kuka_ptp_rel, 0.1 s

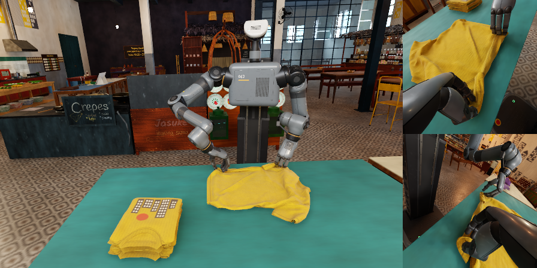R joints 35 52 -51 100 100 -77 -68, 441 -146 832, -16 -4 -99, -35 94 2, 17, tips 17 30 123, 25 63 125, 6 63 125, -14 63 121. L joints -17 15 -20 132 22 -97 15, 333 149 839, -48 -14 -87, -86 29 42, 12, tips 17 -32 124, 25 -61 125, 6 -61 125, -14 -60 121. Torso joints 700. Base. Camera 1487 40 1367, -92 -24 -32, -24 97 -3

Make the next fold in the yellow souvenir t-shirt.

R: PTP_REL {A1 -0.16, A2 0.18, A3 0.13, A4 0.23, A5 -0.01, A6 0.27, A7 0.41}
R: GRIP(26.8)
R: SET_thumb({thumb_x -0.4, thumb_y -5.6, thumb_z 0.3})
R: SET_index({index_x 1.1, index_y 6.3, index_z 0.5})
R: SET_middle({middle_x 0.0, middle_y 5.9, middle_z 0.0})
R: SET_ring({ring_x -1.1, ring_y 6.1, ring_z 0.3})
L: GRIP(22.8)
L: SET_thumb({thumb_x -0.2, thumb_y 4.8, thumb_z 0.5})
L: SET_index({index_x 1.0, index_y -5.5, index_z 0.4})
L: SET_middle({middle_x 0.0, middle_y -5.1, middle_z 0.4})
L: SET_ring({ring_x -1.1, ring_y -5.5, ring_z -0.5})
